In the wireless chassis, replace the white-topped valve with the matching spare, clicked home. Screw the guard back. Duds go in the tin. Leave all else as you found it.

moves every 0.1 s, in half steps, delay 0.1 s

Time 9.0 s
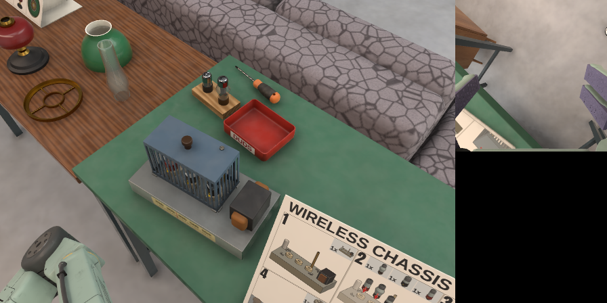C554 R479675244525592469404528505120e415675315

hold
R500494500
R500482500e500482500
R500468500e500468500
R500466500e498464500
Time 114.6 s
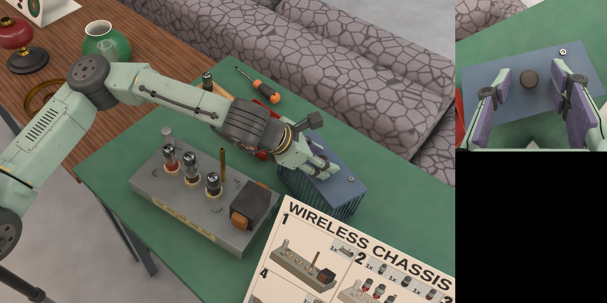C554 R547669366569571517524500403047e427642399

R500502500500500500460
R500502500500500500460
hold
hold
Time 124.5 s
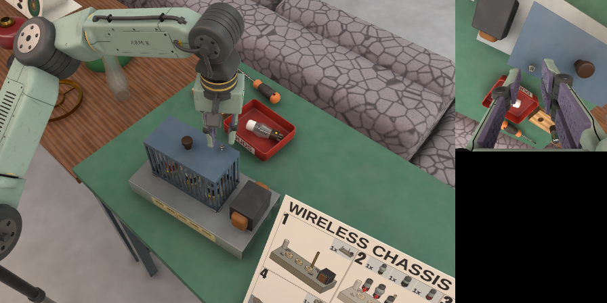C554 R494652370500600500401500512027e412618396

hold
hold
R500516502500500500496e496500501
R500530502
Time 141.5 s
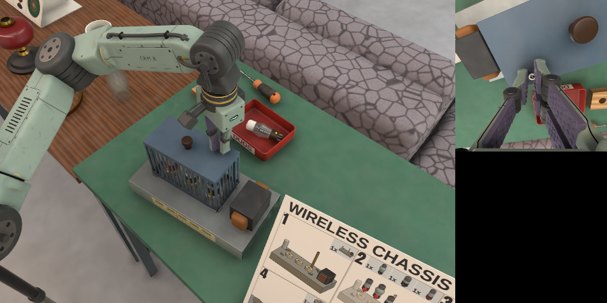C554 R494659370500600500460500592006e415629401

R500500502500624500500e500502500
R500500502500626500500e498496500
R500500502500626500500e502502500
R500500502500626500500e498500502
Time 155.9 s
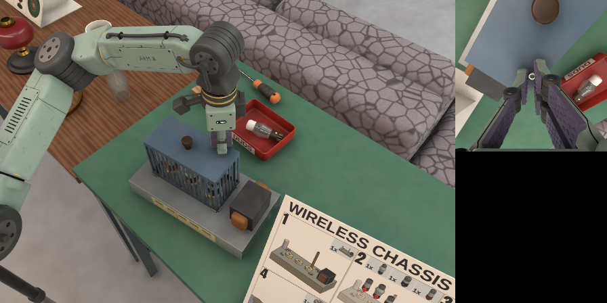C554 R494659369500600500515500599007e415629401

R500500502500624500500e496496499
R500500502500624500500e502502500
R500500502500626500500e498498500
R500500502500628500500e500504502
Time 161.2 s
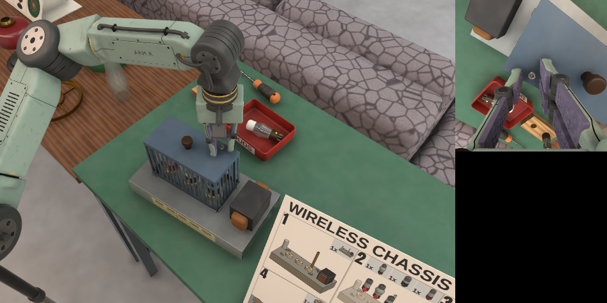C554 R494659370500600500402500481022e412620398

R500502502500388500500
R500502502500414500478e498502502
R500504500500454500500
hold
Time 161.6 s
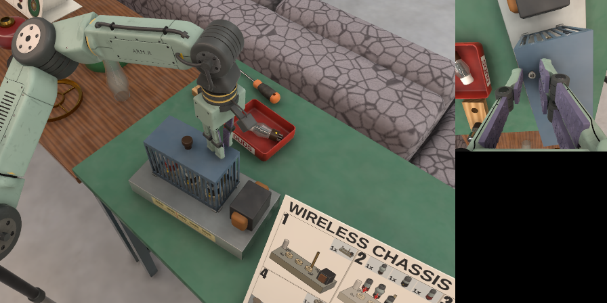C554 R494659370500600500430500429016e411619398

R502502500
hold
hold
R500502500
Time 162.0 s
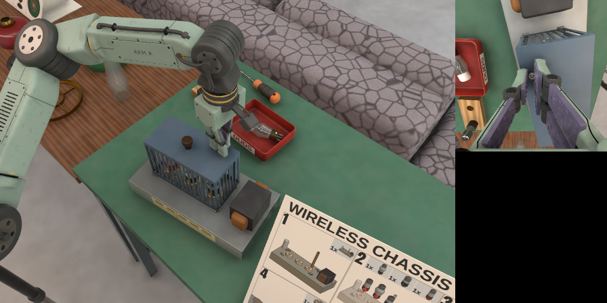C554 R494659370500600500430500428007e411619398

hold
R500502500500524498500
R500502500500564500500
R500502498500598500500e513530510
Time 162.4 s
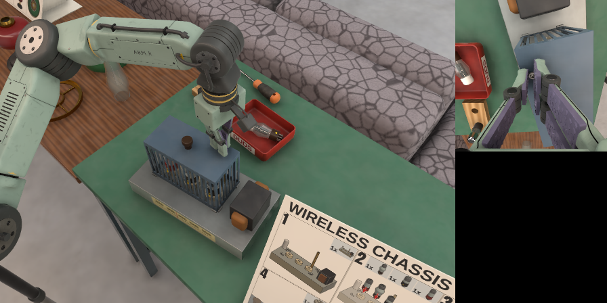C554 R494659370500600500417500444006e412622399

R500502498500616500500
R500502498500624500500
R500502498500628500500e517536509
R498502500500628500500e504510503
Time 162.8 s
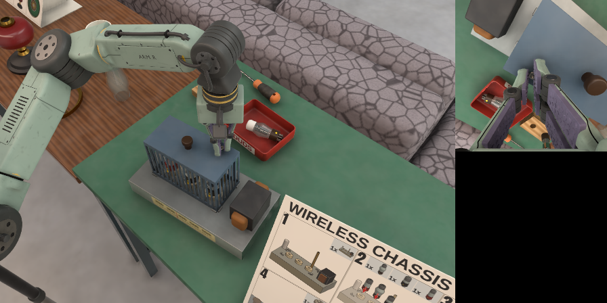C554 R494659370500600500403500524006e415629401

R498502500500628500500e500504502
R498502500500626500500e498502502
R498502500500628500500e500502502
R498502502500628500500e496498501
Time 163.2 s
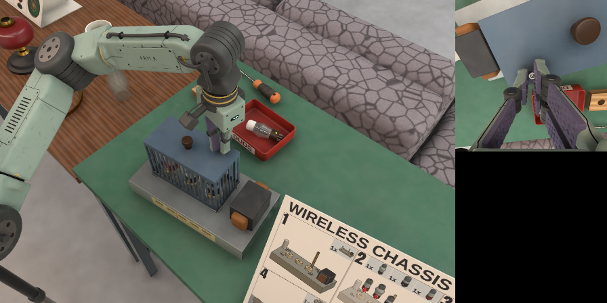C554 R494659370500600500459500591006e415629401

R498502502500626500500e496498501
R498502502500626500500e500506502
R498502502500626500500e498500502
R500502502500626500500e502508502
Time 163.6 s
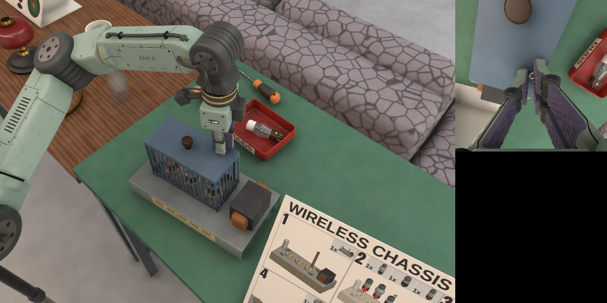C554 R494659369500600500547500588006e415629401

R499502504500624500500e498498500
R499502504500626500500e500504502
R499502504500626500500e494496501
R501502504500626500500e500500500
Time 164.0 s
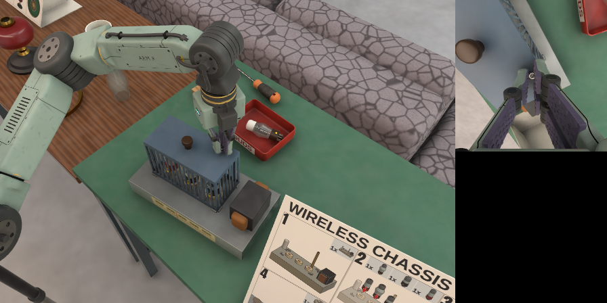C554 R494659370500600500598500519006e415629401

R501502504500624500500e498498500
R502502502500626498500e500504502
R502502502500626498500e496496499
R502502502500624500500e500500500
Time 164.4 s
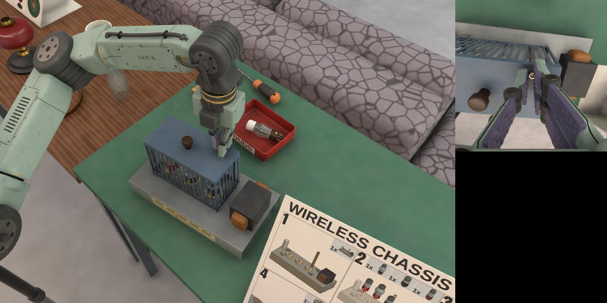C554 R494659370500600500577500436006e415629401

R502502502500626500500e508510501
R502502500500622500500e502502500
R502502500500618500500e502502500
R502502500500588500500
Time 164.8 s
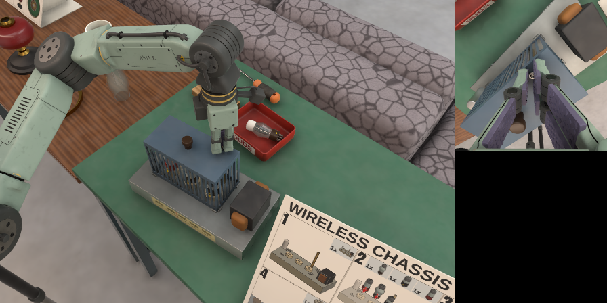C554 R494659370500600500502500400005e415630401

R502502500500544500500
R500502498500514500500
hold
hold
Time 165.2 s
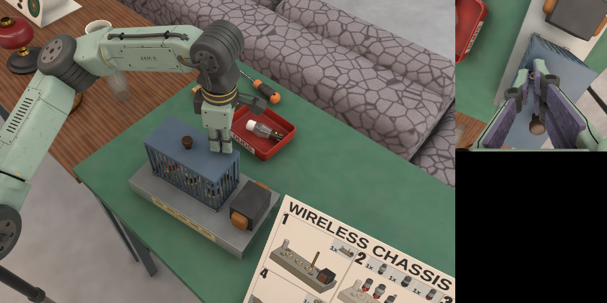C554 R494659370500600500483500401005e416631402

R500502498500502500524
hold
hold
hold
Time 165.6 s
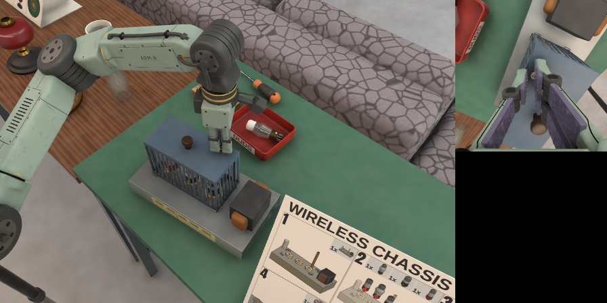C554 R494659371500600500483500402014e416631402

hold
hold
hold
hold
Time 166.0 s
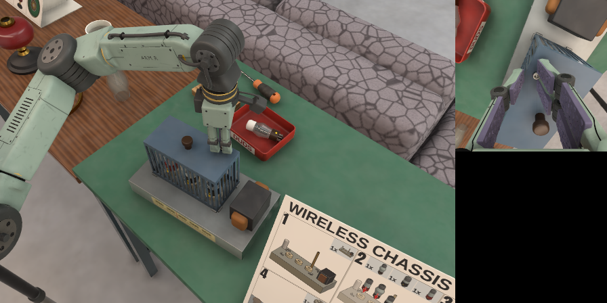C554 R494659371500600501483501402026e416631402

R498492489
R498476489500498500500
R498464489498484500500e502474488
R497458491498464500500e496468487
R497458493498438498505e494464487
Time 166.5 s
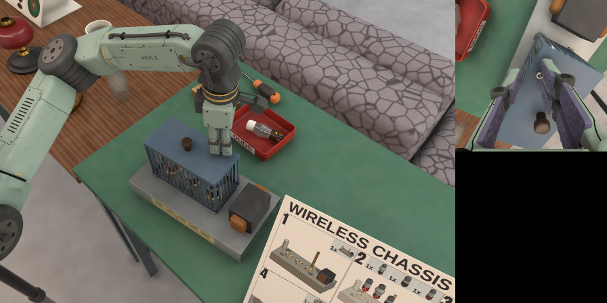C554 R494658370499600501490501401031e416628400

R498462498498414498500e490460486
R500486500498398500500e488466488
R502496502498394502500e486466488
R498492500498394500500
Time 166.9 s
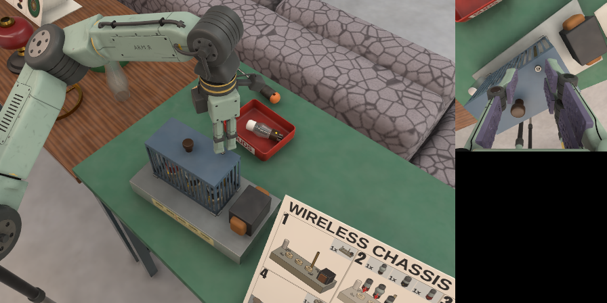C554 R494652370500600500550500414035e413620397

R498490500500394500500
R500492500500392500500e497488493
R500492500500394500500e501496496
R500492500500398500504e502502500
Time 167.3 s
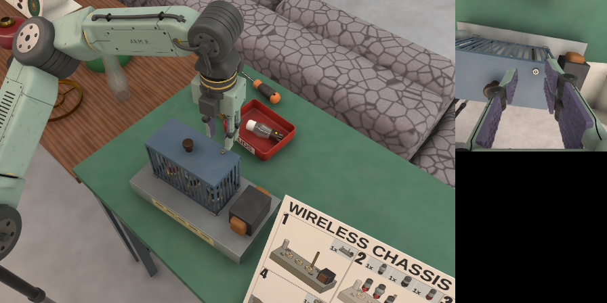C554 R494650370500600500596500472035e412617396

R498492500500400500500
R500494498500418500500e502498498
R500496498500440500497
R500498500500466500500
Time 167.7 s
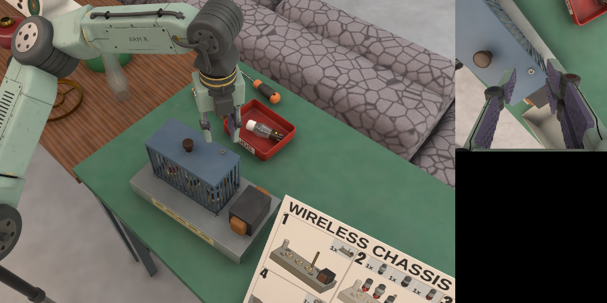C554 R494649370500600500593500536039e412617396

hold
hold
hold
hold
hold
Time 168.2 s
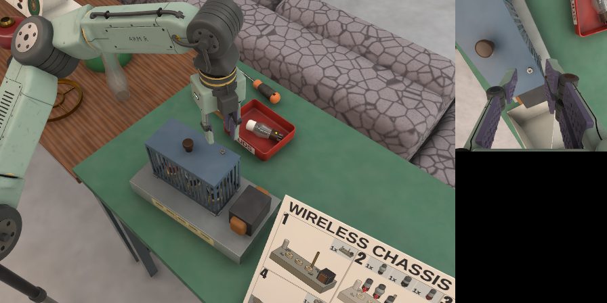C554 R494648370500600500589500545036e412616396

B502498500
B506492500
B512485500
B519477500
B525470500
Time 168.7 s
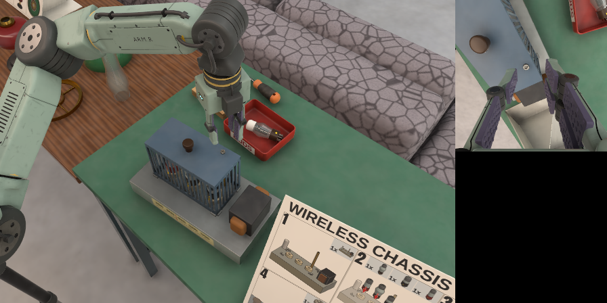C554 R499648368500600500590500545036e419616394

B529464501
B531461501
B533459500
B533460500
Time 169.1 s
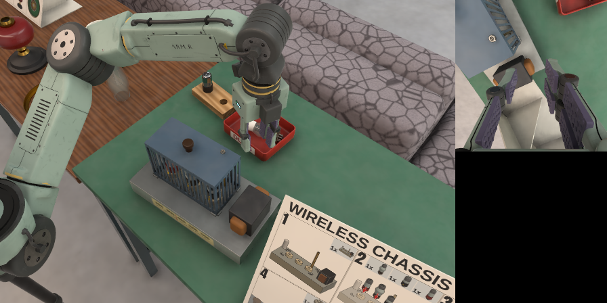C554 R517648363500600500589500545036e438616388

B531462500
B528466501
B523471500
B517479500
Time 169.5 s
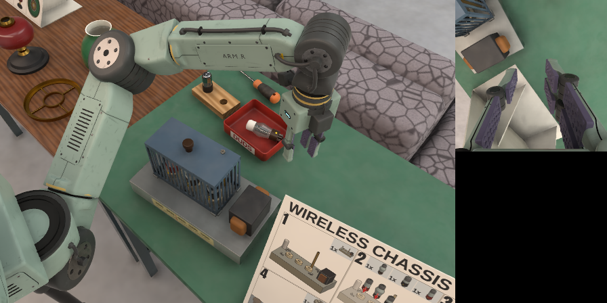C554 R536649357500600500589500545036e456616382

B511486500
hold
hold
hold
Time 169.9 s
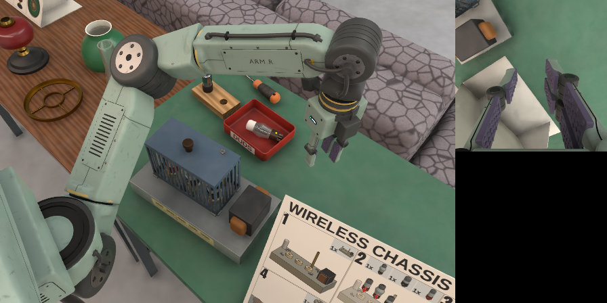C554 R542649355500600500589500545036e460616381

hold
hold
hold
hold
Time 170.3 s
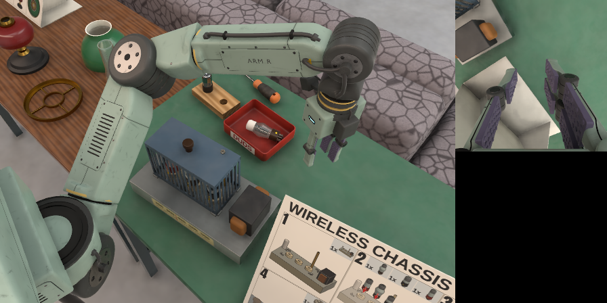C554 R542648356500600500589500545036e460616381

R497512516502482502503
R494528534501460506509
R490550559505432509500
R487564577506412511512e493528519
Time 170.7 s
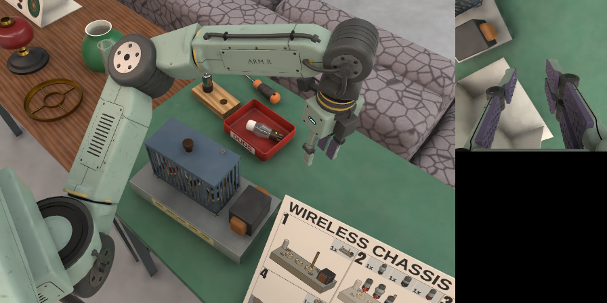C554 R541652360497600501579502561042e458617382

R486574587510398514500e495528517
R484580595514390514508e496518512
R486576599518392513500e499510506
R487572605520390511504e507514505
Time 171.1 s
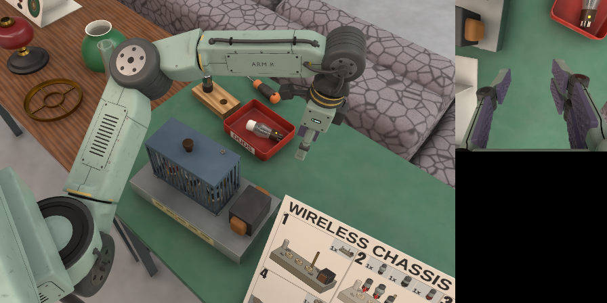C554 R538668378486599503518500598056e458622385

R492562612520394511500e518518503
R497550615521400509500e529520499
R499540619525402508500e535526496
R496534621530402505500e537528494
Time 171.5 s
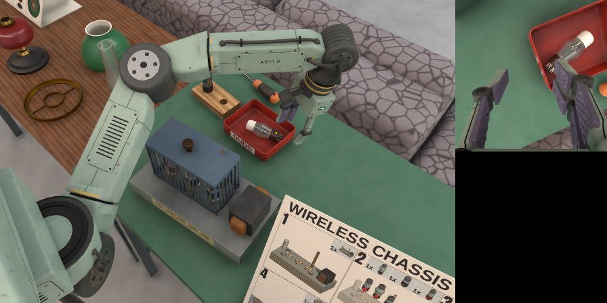C554 R536680402475597502446485583058e464627385

R493526618535402498500e527520496
R487522615542400493500e514516500
R482516607549400486500e495502505
R479512600552402482500e483494505
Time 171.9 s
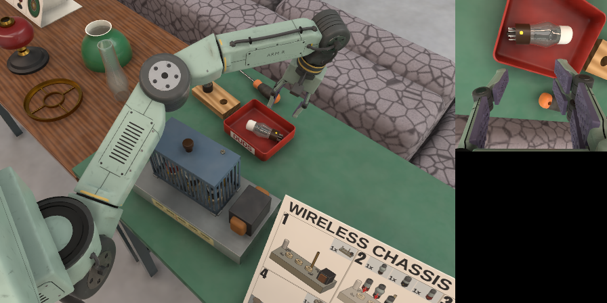C554 R534686426473596508406472521058e467630385

R479508592548408478500e474492508
R480506584545414475500e476494508
R485506566534434477500
R493502541523458484500
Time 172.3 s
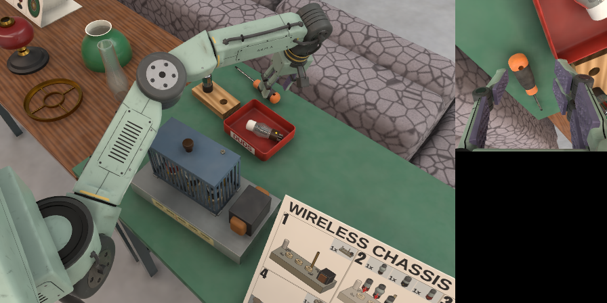C554 R529688445478595523412491453058e464630387

R496500522512478490500
hold
hold
hold
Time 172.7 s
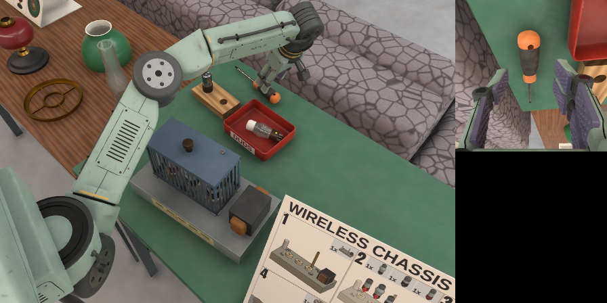C554 R528688449480594527420500441058e462630387

R499516504502500500500
R496532510502498500500
R494542513
R494540513500498500500
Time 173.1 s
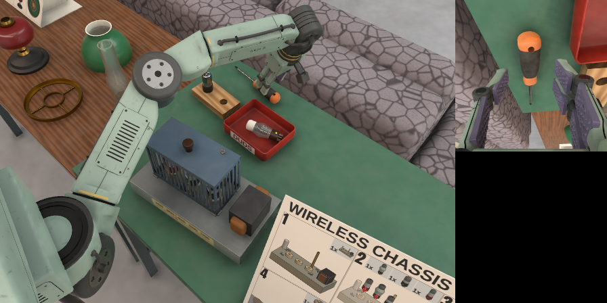C554 R528692450480594528420500440058e462632388

R494538511
R494532511
R494530509e501510504
R495524507e502506502
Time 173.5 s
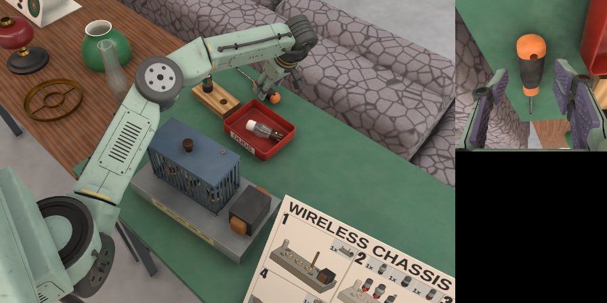C554 R527700452479594527420500440058e462636389

R497514504
hold
hold
hold
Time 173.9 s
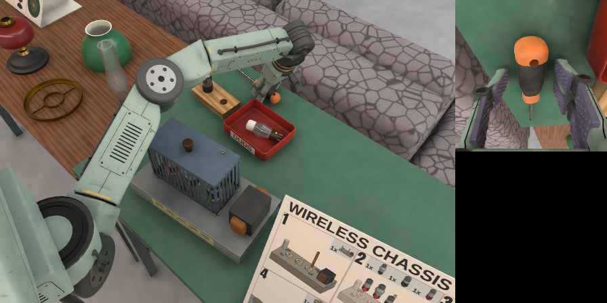C554 R526702453479594527420500440058e462636390

R500500500500500500460
R500500500500500500460
R500500500500500500460
R502500500500500500460
R502500500500500500460
